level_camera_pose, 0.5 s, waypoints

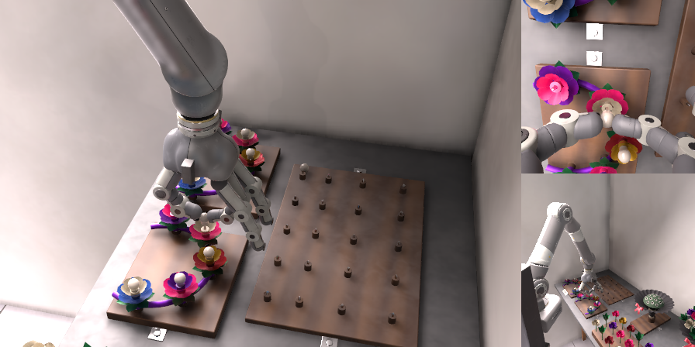R -91 682 770, 0 100 0, 97 0 -23, 9, tips 0 -18 157, 30 95 176, 0 14 160, -30 95 176. Base. Camera 1565, 0 61 79, 100 0 0
R477671442500600500597500477009t500500500i500500500m500500500r500500500 B500500500

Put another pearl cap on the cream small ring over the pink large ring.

R477673442500600500597500477000t500503498m500495497
